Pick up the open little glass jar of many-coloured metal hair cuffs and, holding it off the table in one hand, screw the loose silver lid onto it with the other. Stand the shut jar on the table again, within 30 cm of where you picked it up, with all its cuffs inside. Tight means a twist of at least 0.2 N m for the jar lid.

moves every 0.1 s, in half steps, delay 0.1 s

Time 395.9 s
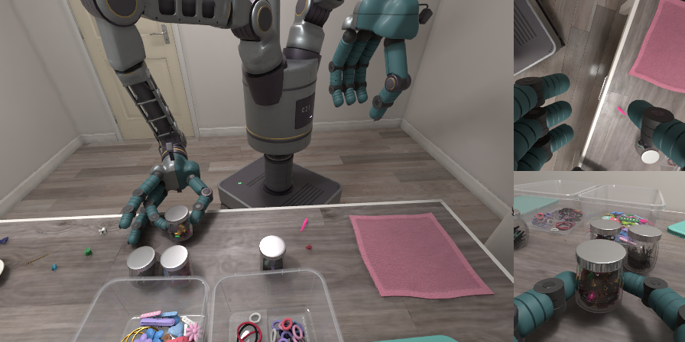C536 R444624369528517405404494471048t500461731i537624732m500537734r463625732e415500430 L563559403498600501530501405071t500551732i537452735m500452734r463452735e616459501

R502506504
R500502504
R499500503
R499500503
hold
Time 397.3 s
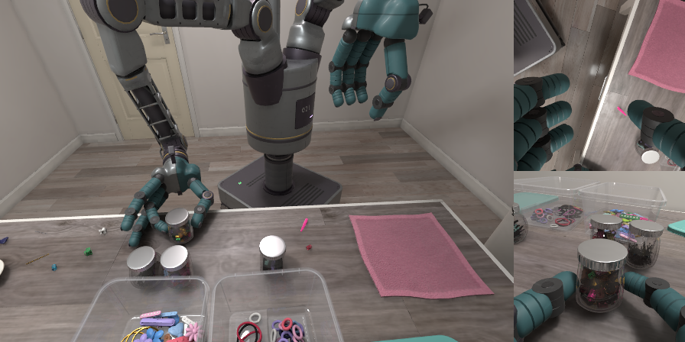C536 R444626369527517405405492471053t500458731i537624732m500540735r463624732e415502430 L563559403498600501530501405071t500551732i537452735m500452734r463452735e616459501

Rt500486500i500521489m500512499r500517492
Ri500522488m500514500r500531481
Ri500522487m500509500r500527482
Ri500520486r500525481
Ri500517487r500524479
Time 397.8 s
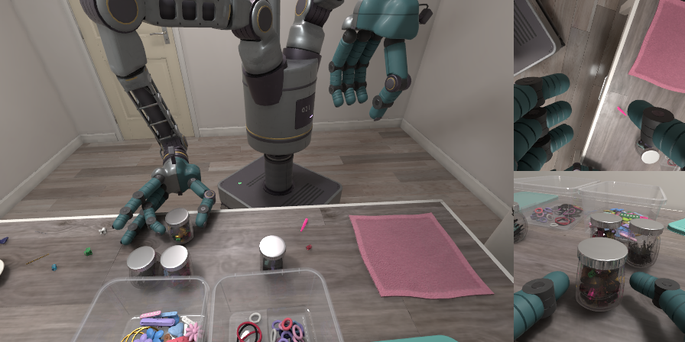C536 R444626369527517405404493471079t500445731i537649719m500553735r463653716e415502430 L563559403498600501530501405071t500551732i537452735m500452734r463452735e616459501

R500494504t500497501m500503500r500521481
R498488510t500492501i500506495m500507500r500504496
R496478520i500503497m500507500r500494505
R491464537r500492508
R486452555
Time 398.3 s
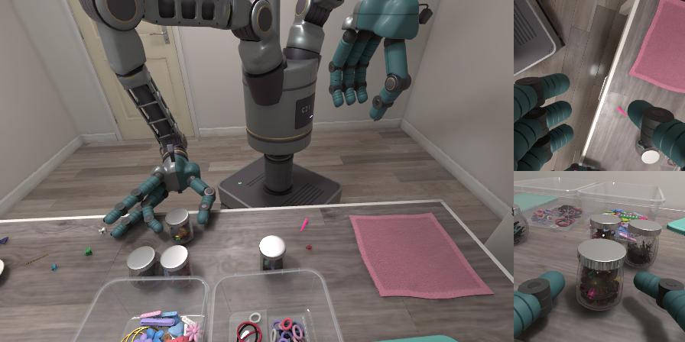C536 R443624371527517405404494471092t500439732i537663708m500559735r463667703e414499432 L563559403498600501530501405071t500551732i537452735m500452734r463452735e616459501

R480442571i500505496
R478440578i500504496
R478444576i500505495
R483452565i500501499
R488466545
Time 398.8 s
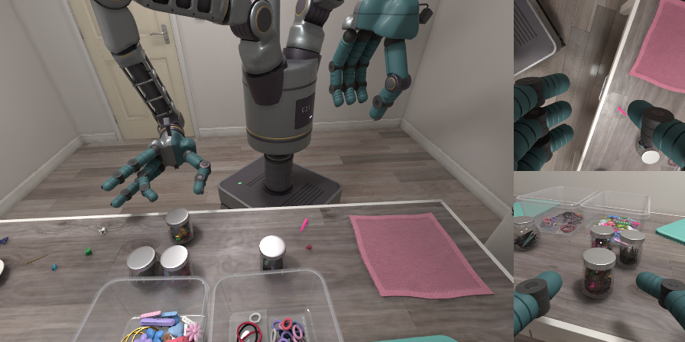C536 R437610390526519405404494472094t500437732i537664707m500560735r463665706e409487440 L563559403498600501530501405071t500551732i537452735m500452734r463452735e616459501

R491478528
R496488515
hold
hold
hold
